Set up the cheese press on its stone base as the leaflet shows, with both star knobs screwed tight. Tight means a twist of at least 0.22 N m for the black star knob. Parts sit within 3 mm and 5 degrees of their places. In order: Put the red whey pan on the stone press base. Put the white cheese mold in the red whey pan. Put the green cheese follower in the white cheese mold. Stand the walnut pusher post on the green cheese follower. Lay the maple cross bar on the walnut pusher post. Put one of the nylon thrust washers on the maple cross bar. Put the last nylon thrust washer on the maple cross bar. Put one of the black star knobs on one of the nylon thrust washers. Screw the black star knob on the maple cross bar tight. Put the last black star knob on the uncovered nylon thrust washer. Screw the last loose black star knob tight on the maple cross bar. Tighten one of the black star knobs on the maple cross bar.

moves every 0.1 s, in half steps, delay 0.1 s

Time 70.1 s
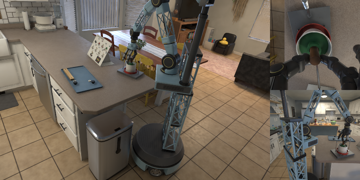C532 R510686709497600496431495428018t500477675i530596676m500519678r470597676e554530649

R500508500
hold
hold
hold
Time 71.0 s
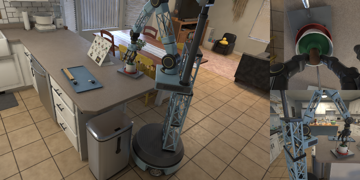C532 R510688709497600496431495428024t500473679i530600673m500520679r470602673e553530650

Rt500453495i500517488m500545497
Rt500469492i500510492m500530493r500511491
hold
hold
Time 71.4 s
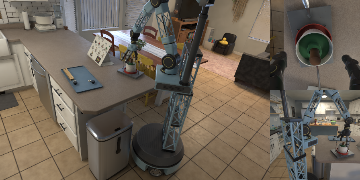C532 R510688709497600496431495428135t500419680i530622659m500578682r470621660e553530650

R499494498t500498498m500501499
R499486498t500503499m500496500
R500468500t500506499m500492499
R496448500t500509499m500490499
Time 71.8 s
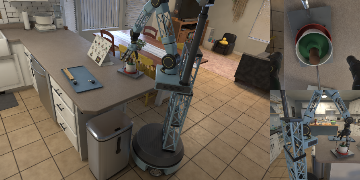C532 R510687709497600496431495428152t500411676i530624657m500587679r470624657e554530649

R482424494t500510499m500490499
R463408489t500509500m500490500
R432416483500502500500t500508500m500490500
R403440475501504502500t500507500m500489500
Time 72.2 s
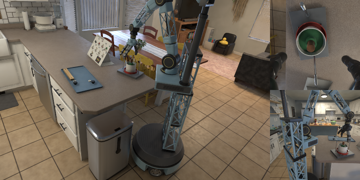C532 R506671708497600496431495428129t500422676i530624657m500574678r470624657e562526642

R384474470503504503500t500507500m500489500
R376500467503504503500t500507500m500489500
R376518467504504505500t500507500m500489500
R379528468505504507500t500508500m500489500
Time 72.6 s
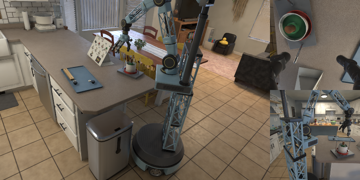C532 R486663703495600498429496430110t500429676i530624657m500563678r470624657e555527640

R380534466505504507500t500509500m500488500
R380536466507506506500t500509499m500488494e420536490
R379536468507506506500t500509500m500488489e420540485
R378536466505504507500t500509500m500489485e422544485
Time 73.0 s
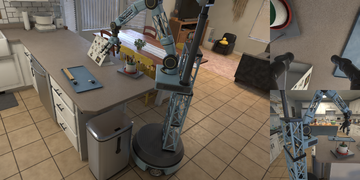C532 R456670696493600503426496433084t500439676i530624657m500546677r470624657e539534639

R380536467506504508500t500509500m500491488
R380536467508504508500t500509498m500497493
R380534467507504506500t500510492m500497497
R379536468507504506500t500511487m500497499
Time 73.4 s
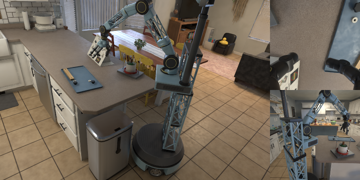C532 R430678689489599507424497435061t500449676i530624657m500534661r470624657e521545636

R379536468507504506500t500511484
R380536467506504508500t500510489
R380536467506504508500t500505499i500500501m500497499r500500501
R381536469507506506500t500500505i500496503m500492498r500497503e425584471
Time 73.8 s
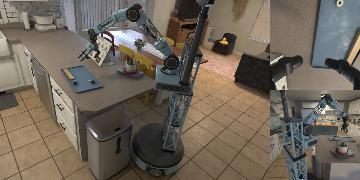C532 R404685682487598512422497438044t500464660i530624657m500531660r470624657e504559632

R379538468507506506500t500496501i500500501m500500501r500501500e426592468
R380538466507504506500t500501497i500501499m500502501r500501499
R390536470507502506500t500503496
R398534473505502507500t500500499i500501500m500499499
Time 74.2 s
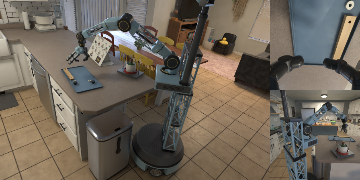C532 R378692675485597517419498441042t500464660i530624658m500529660r470624657e488580626

R410538477505502507500t500502499i500495504m500494497r500495504e456596514
R425546481504502505500t500501499i500499500m500501500r500500501e464594528
R434552486t500499499m500501500e468602533
R445560488t500502500i500505496m500504502e473602529
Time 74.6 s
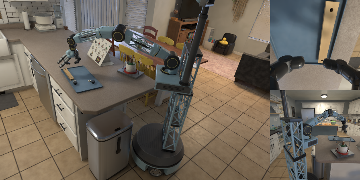C532 R358701670484596521418499443037t500466658i530619662m500526658r470622659e478602629

R462576492i500508493r500502499
R478570498502500504500t500502500i500505496
R490550498i500503497m500501500
R497524499
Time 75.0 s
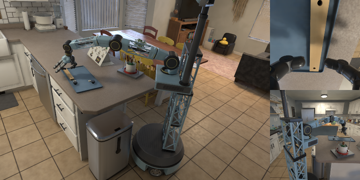C532 R350715668483596522418498443039t500467658i530624658m500530660r470625657e473623633

R500508500
hold
hold
hold
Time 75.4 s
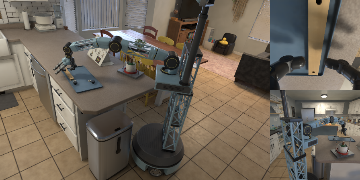C532 R349718668482596522418498443040t500467658i530624657m500531660r470625657e472624632

R502510499497500499500
R502524499
R502532499497500499500
R501530497
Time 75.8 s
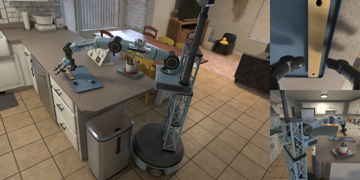C532 R349720668483596521418497443040t500467658i530625657m500531660r470625657e472626633

R500520500
R500512500
hold
hold
